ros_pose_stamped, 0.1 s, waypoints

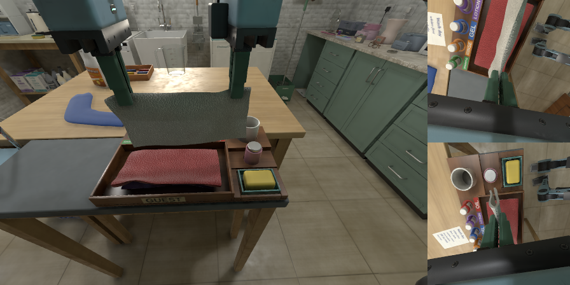R 493 -91 221, -1 1 -100, -100 -1 1, 4. L 494 91 222, 0 0 -100, -100 -1 0, 4. Base. Head -9 42. Camera 235 -13 338, 73 -11 -67, -15 -99 0
right_pose: {position: {x: 0.4931, y: -0.0913, z: 0.2207}, orientation: {x: 0.710, y: -0.704, z: -0.005, w: 0.000}}
right_gripper: {position: 0.0041}
left_pose: {position: {x: 0.4940, y: 0.0913, z: 0.2221}, orientation: {x: -0.709, y: 0.705, z: 0.001, w: 0.002}}
left_gripper: {position: 0.0042}
base: {forward: 0.0000, left: 0.0000, turn_left: 0.000}
head: {pan: -0.153, tilt: 0.734}

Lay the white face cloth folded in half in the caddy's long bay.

right_pose: {position: {x: 0.4928, y: -0.0916, z: 0.2209}, orientation: {x: 0.711, y: -0.703, z: -0.003, w: 0.001}}
right_gripper: {position: 0.0000}
left_pose: {position: {x: 0.4940, y: 0.0908, z: 0.2218}, orientation: {x: -0.710, y: 0.704, z: 0.004, w: 0.000}}
left_gripper: {position: 0.0000}
base: {forward: 0.0006, left: 0.0457, turn_left: -0.048}
head: {pan: -0.151, tilt: 0.729}
